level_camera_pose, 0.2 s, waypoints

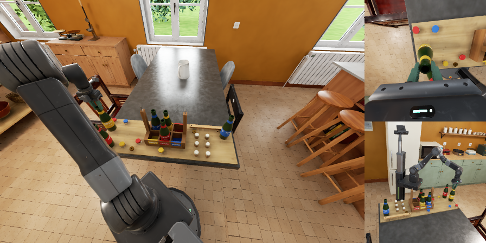R -523 508 570, 0 100 -1, 99 0 -10, 28. Base. Head -49 48. Camera 764, 0 74 67, 100 0 0
R369627392500600499599500490028 B500500500 E500500

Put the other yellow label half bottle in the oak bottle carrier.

R377620388500600500600500493015 E501500
